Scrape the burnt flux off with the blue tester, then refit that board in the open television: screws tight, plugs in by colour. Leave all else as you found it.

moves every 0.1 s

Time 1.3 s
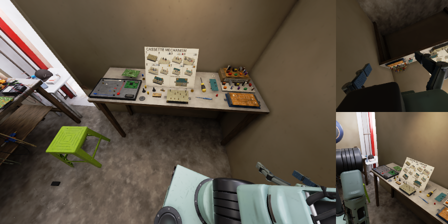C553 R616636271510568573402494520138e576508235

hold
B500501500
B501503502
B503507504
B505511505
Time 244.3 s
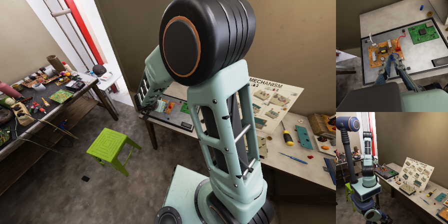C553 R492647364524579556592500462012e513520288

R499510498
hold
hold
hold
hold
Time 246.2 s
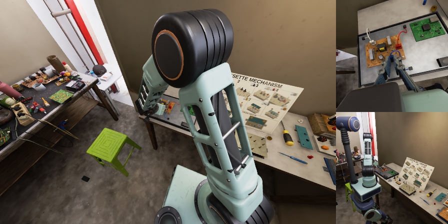C553 R492653365523579557593500462012e509524292

R500505501500500500500
hold
hold
hold
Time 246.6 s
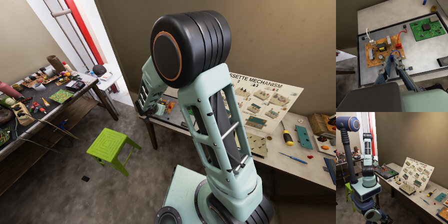C553 R492653365524579557593500462012e509524292

R501506501
R501508501
R500510501
R500511501
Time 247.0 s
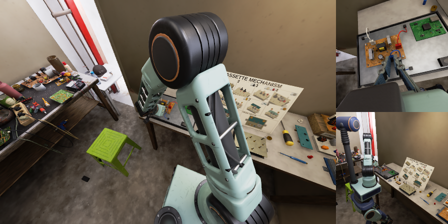C553 R491654366524578558592500462012e508525293

R501512501
hold
hold
R501508501
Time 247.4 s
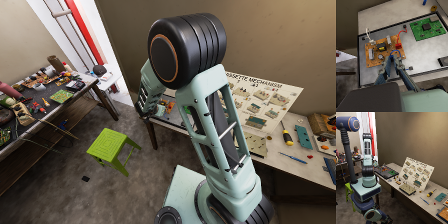C553 R491654366524577559593500462012e508525293

R501504501
R501501501
R501499501
hold
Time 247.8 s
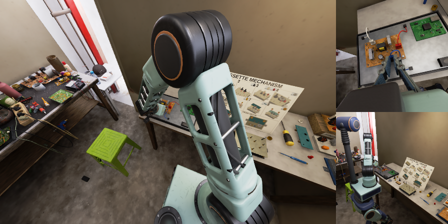C553 R492653365523579557593500462012e509524292

hold
R500503501
R500507501
R500511501
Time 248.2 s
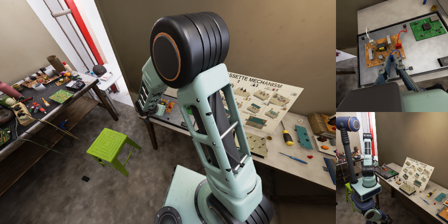C553 R491654366524578558592500462012e508525293

R501514501
hold
hold
R500508500497500501510
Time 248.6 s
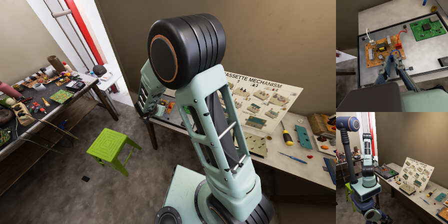C553 R491654366524577559592500462013e507525293

R500502500497500501508
R500496501
R500495499
R497493495
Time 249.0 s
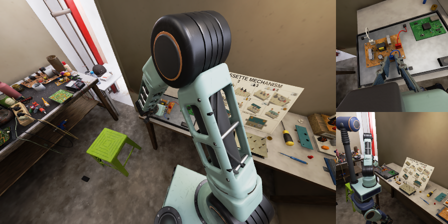C553 R492653365523579557592500462020e509525292

R495486490
R494479485
R493476483500500499510
R492471482
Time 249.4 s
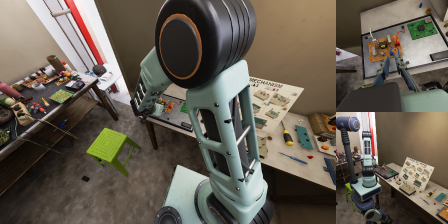C553 R489644358524579557593500462024e512519286

R493467484500500500533
R496464490
R499464497499500500529
R500468501
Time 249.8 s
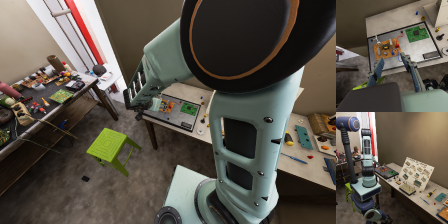C553 R487629355523579557593500462065e518512276

R500474501
R500485500
hold
hold
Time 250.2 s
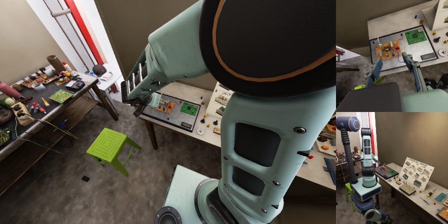C553 R487623355523579557593500462070e522510273

hold
hold
hold
hold
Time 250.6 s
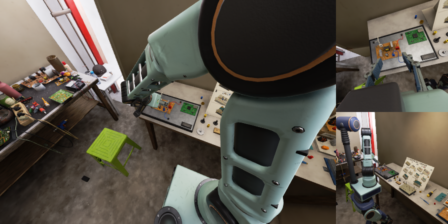C553 R487623355523579557593500462070e522510273

hold
hold
hold
hold
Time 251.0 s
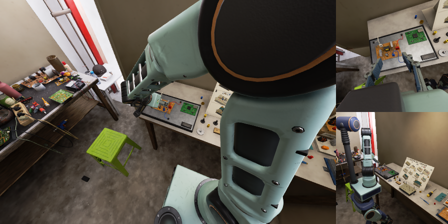C553 R487623355523579557593500462070e521510273

done
